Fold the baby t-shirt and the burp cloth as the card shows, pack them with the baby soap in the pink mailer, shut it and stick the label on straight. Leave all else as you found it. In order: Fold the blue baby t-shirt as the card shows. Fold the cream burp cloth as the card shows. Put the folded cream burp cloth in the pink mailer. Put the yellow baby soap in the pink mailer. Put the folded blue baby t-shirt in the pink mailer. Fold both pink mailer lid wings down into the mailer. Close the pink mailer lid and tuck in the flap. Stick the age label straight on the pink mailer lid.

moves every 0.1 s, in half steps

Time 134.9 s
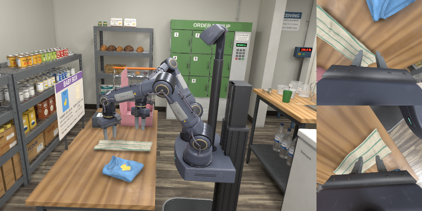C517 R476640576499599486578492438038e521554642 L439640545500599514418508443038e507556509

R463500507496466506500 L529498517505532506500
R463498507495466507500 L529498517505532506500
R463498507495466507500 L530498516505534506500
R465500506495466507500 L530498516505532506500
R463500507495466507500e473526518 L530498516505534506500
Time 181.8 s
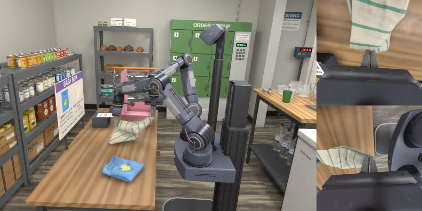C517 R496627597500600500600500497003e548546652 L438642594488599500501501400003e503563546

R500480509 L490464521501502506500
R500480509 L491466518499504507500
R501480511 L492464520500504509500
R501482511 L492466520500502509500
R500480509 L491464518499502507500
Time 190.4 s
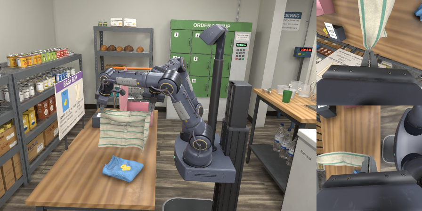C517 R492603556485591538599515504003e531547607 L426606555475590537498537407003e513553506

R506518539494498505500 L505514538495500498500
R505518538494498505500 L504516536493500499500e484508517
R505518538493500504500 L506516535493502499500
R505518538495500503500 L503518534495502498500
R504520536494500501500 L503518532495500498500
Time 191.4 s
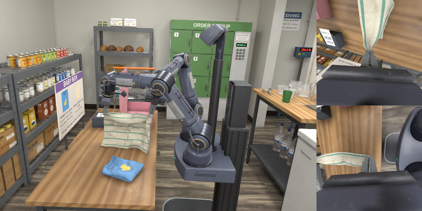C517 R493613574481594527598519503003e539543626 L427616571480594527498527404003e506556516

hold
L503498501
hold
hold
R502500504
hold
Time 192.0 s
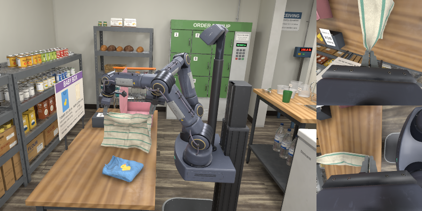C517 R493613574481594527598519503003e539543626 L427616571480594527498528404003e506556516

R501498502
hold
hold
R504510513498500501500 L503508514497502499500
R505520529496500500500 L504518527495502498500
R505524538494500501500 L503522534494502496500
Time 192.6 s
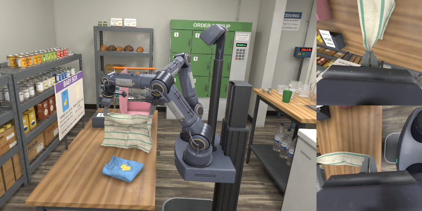C517 R493616577481595526598519503003e541543629 L427618574481595526498526403003e505557519

R504524536494500501500 L503520532494500496500
R504524531494500501500 L503524530495500498500
R504526531496500500500 L505526529495500498500
R504530531496500500500 L505528529495500498500
R504530531494500501500 L503528528494502496500
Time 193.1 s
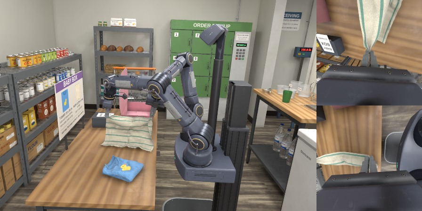C517 R494622585480596521598520502003e545542636 L427624582484596521498521402003e501560526

R503528530494500501500 L503528528494502496500
R503528530494500501500 L504528527495500498500
R503528530494500501500 L504528527495500498500
R503530530496500500500 L505526529495500498500
R503530528496500500500 L504528527494500496500
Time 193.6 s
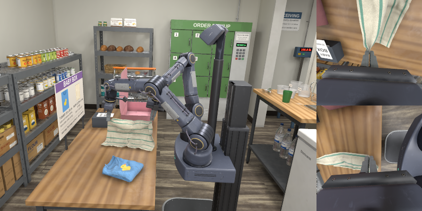C517 R494632594480597515598520500003e550543642 L428633590487598515498515401003e498565534

R503530525496500500500 L503530523494500496500
R505532524496500500500 L502530521496502496500
R505532524494500501500 L503530521496502496500
R503532523 L503530521496500497500
R503530525496500502500 L504530522496500497500
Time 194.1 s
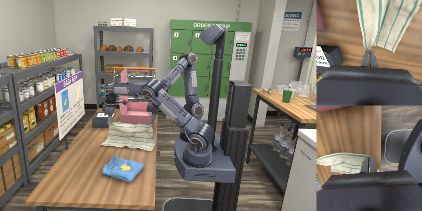C517 R495641601480597511598520499003e552543644 L428642596491599511498510401003e494571542

R503530523496500500500 L503528521496500496500
R504530522496500500500 L503528521494500496500
R503530521496500500500 L503528519494500496500
R503528519496500502500 L504528516496500496500
R502530517496500502500 L503528514496500496500
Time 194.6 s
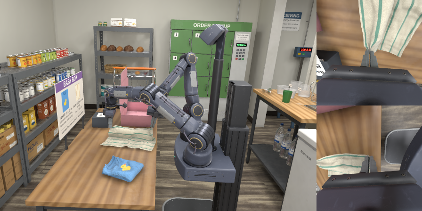C517 R495649608480598507598520499003e552543646 L429650602495600506498505400003e491579550

R504530516496500500500 L503528514496500496500
R504528516496500500500 L503526514496500497500
R504528516496500500500 L503526514496502497500
R504528516496500500500 L503526514496502496500
R504526516496500502500 L504526512496500496500
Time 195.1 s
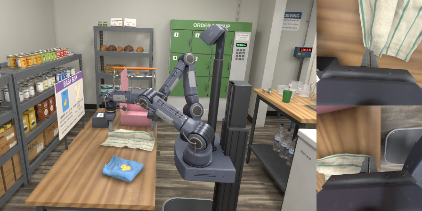C517 R496658612480598502598520498003e549544646 L429658606499600501497501400003e489588556

R502516508 L503514505
L503504501
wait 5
R501498497
hold
hold
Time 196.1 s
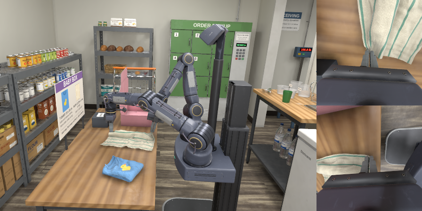C517 R495660613479598502598521498003e548544646 L429660607500600500498500400003e489590558

hold
R501488493501488497500 L500490496
R501476488504476494500 L501482493
R502470486504472494500 L501478493
R501470484504470494500 L502480495
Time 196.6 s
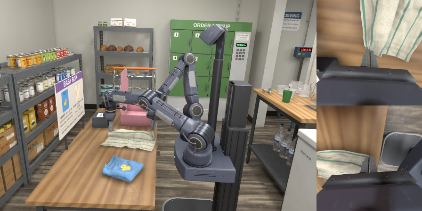C517 R496655611483599500597517515003e551544647 L429656606500600500498500400003e489589557

R502472486505470491500 L504480494
R502472486505470491500 L503480492
R500472487504470494500 L501480493
R500474487504472494500 L501480493
R503476483505472493500 L502482490502500499500
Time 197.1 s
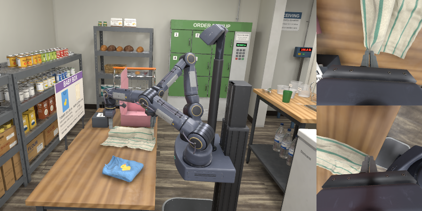C517 R495648608490599501590509542003e552544647 L429651605500600501498501400003e490587556

R502478477506470495500 L502484486506500499500
R501482475506470495500 L501488484507500501500
R501482475505468493500 L500486487507500501500
R502482477505468493500 L501486488508500498500
R502482477505470493500 L500486487508500498500
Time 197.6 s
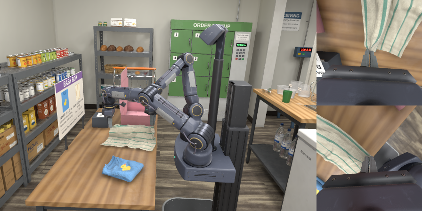C517 R495643602495600504574501567003e548544646 L429648602501600507498507400003e490582550

R502482477505470493500 L501486484509500500500
R500482478505470493500 L502486486507500501500
R502482477506470495500 L500486487507500501500
R503484479506470495500 L500488487509500500500
R502482477505470493500 L499486485509500500500
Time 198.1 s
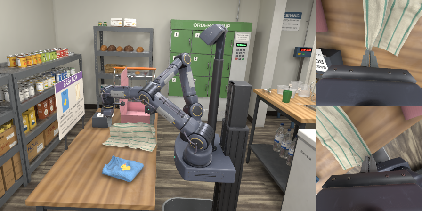C517 R495638596499600509552493585003e543545643 L428645598501599515498515401003e490577543

R501484479504472494500 L500488487506500499500
R500488487503482496500 L500492491
hold
hold
R504500500
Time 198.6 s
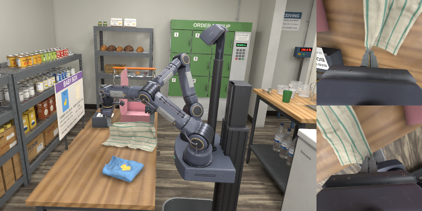C517 R495636594500599511543490590003e540545642 L428644597501599517498517401003e490576541

R504500498 L502498499503500501500
R500502487502492499500 L500500491505502502500
R498502474504484496500 L498504483509502500500
R497504468504480496500 L497506481512502501500
R497504466505480497500 L499504480512504501500
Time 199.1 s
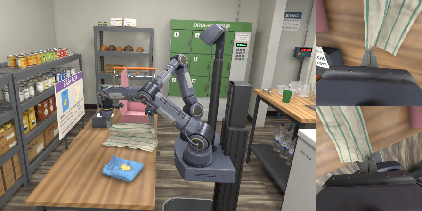C517 R494637588501599513532487594003e536546639 L428645594501597524496524403003e490574536

R498502470505480497500 L499502480512504501500
R498502470505480497500 L497504481512504501500
R497504468505480497500 L497506481511504499500
R497504468504480496500 L499504480512502501500
R497504468504480496500 L500504482512502501500
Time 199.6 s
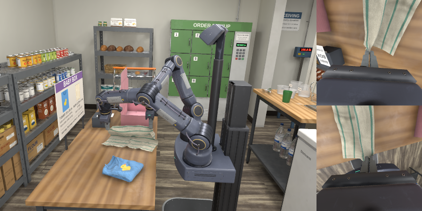C517 R493638580502598519513481597003e527548631 L427647588502594534493534406003e489573527

R497504470505482497500 L500504482509504500500
R497510470505482497500 L496508484510504502500
R497516472504482496500 L498510487512504501500
R497518472504484496500 L498512487512504501500
R497518472504486496500 L498512487510502502500
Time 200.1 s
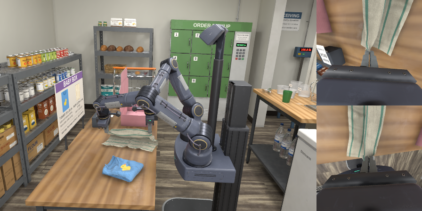C517 R492642573502597524498476597003e520551623 L426649585503591542489542410003e488575519

R497518472504484496500 L498512487510502502500
R497520472504484496500 L498512487510504502500
R497520472504484496500 L498514487510504502500
R497518472504484496500 L498512487510502502500
R497518472504484496500 L498512487512502501500
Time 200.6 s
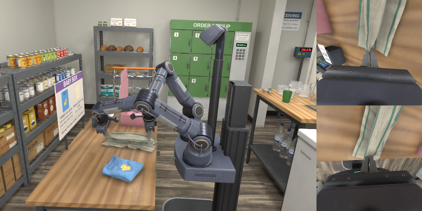C517 R490648564502596529480472594003e513556614 L425653581502586551486551415003e487577513

R496518473504484496500 L499512489511504499500
R497520479504486496500 L497512490509504500500
R498522483504488496500 L498510492508502503500
R498522483504488496500 L499510494508502503500
R498522483504486496500 L499510494507502501500
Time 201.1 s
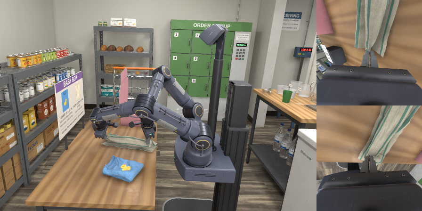C517 R489653559502594533468469590003e508562606 L424656579503581558483558420003e486581507

R499524485503486496500 L501512493507500501500
R499524485503488496500 L501512493509502500500
R496522484504488494500 L499512494509502500500
R497520486504488494500 L499512494507502501500
R501512493 L501506497
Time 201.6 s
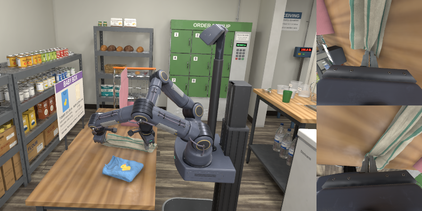C517 R488660554503593537455468583003e504568599 L424661576504577564482564425003e484585503

R502504499500498500500
hold
hold
R503498501
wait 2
R504498503 L502500504
hold
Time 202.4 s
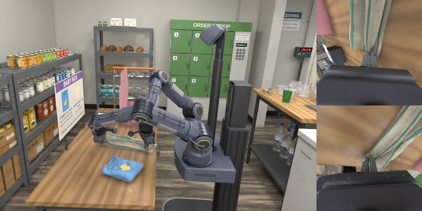C517 R488660554502593537455468583003e504568599 L424661577504577564482564425003e484585502

hold
hold
R504492509501492497500 L503494501503500501500
R505486520500486496500 L503492501
R504484522499484494500 L504492503503500501500
R504484522498482492500 L502492504503500501500
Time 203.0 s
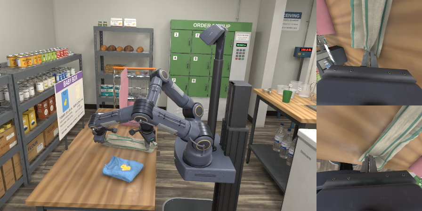C517 R489658557502593537447469579003e504566602 L424660577504576565482565426003e484585502

R506484521499482494500 L501490502504500500500
R505484520499486494500 L504490503502500499509
R504490512500492496500 L503494501
R503496505 L503494501496500500520
L502496499494500501500
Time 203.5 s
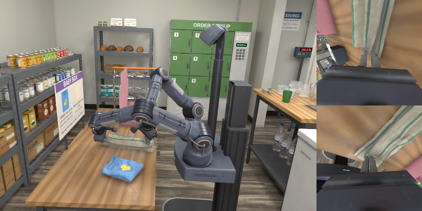C517 R489655561502593537438472573003e505564606 L424658577504575566482565426019e485585502

L502494499494500501516
L501496497494500501500
L503496496492500502500
L505498493487500502500
R503498501500498500500 L505500488482500500500
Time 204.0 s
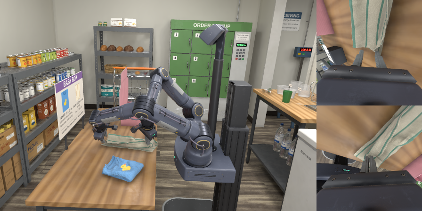C517 R490655561502593537438472573003e505564606 L424657576504579561481560422035e486582504

L504502485479500502500
L504502485479500502500
L505500484479500502500
L505502484479500502500
L505502482480500501500
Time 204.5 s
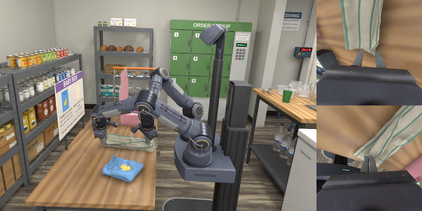C517 R490655561502593537437472573003e505564606 L425658571503591542481542411035e488577511

L502502481483500502500
L500500482483500502500
L500500482483500502500
L500500482485500501500
L501502479483500502500
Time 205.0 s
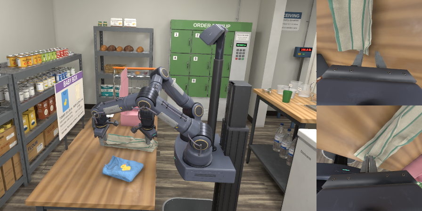C517 R490655561502593537437472573003e505564606 L425659566502596528481528406035e489574515

L501502479483500502500
L500500482483500502500
L500498482485500501500
L501496484487500500500
L500496482485500501500
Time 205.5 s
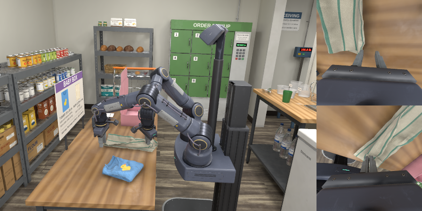C517 R490655561502593537437472573003e505564606 L424659560501599514481513403035e489573519

L504490485485500501500
L512462496489500501500e512486505
L521430505489500501500
L525414510489500501500
L523418511491500500500
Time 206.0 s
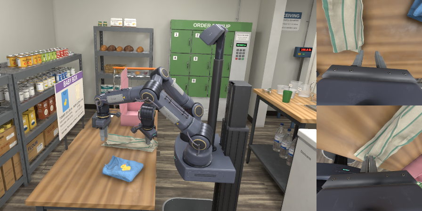C517 R490655561502593537437472573003e505564606 L428647560500600502481502402035e494567522

L517450507
L508486503
R500500500
L500498500
hold
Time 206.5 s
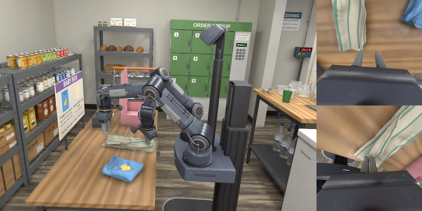C517 R489655561502593537437472573003e505565606 L430640560501600500480500402035e496565523

R503498501500502500509
R502500499498504501500
R502500499497504504521
R502500499497504504500
R504500498496506502531
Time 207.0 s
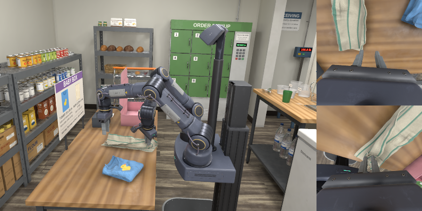C517 R490655560502593536440472575018e505564607 L429640560501600500480500402035e496565523

R504500498496506502500
R503500496497506504500
R503504492494512505500
R505506487489516505500
R504506485487518506500
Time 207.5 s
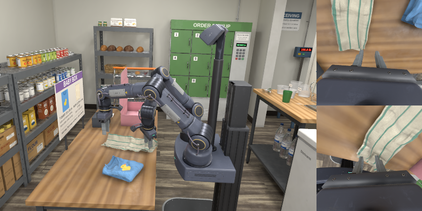C517 R490656559502595532447474581035e506563607 L429640560501600500480500402035e496565523

R505506482487520506500
R505506482487520506500
R505506484489518505500
R505504482489516505500
R503500479491516504500
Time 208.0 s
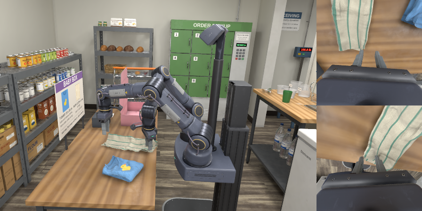C517 R491658554501598520465482592035e507562608 L429640560501600500480500402035e496565523

R503500479490516503500
R503500479490514503500
R503500479490514503500
R502500477490514503500
R502500477490514503500
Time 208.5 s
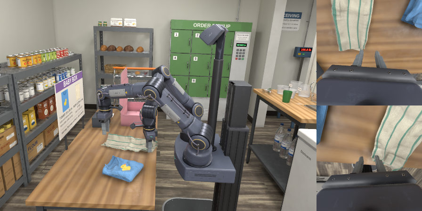C517 R491659547501599511479490597035e507562607 L429640560501600500480500402035e496565523

R503496479493516504500
R504478485493522504500
R503458492490528503500
R502450495489532501500
R502452499491532500500 L503498501500502500500
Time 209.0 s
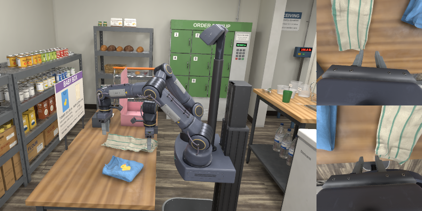C517 R491651543500600502501498600035e511558610 L429640560501600500480500402035e496565523

R497464513495534503500 L504496498500510500500
R494478528498534501503 L506494495499518503503
R494482534500534500500 L507494492499524503500
R495484536500534500500 L507494492500524500500
R494484537500534500500 L505494493499524498500
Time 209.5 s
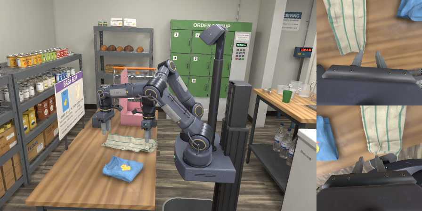C517 R490645550500600500533500594035e516554616 L430639559500600500465500406038e497564521

R494484537500534500505e522484518 L505494493500524500500
R494484534502534499500 L505494493500524500500
R494484534502534499500 L507492492500524500503
R494484534500534500500 L507494492500524500500
R494484537500536500500 L507494492500524500500
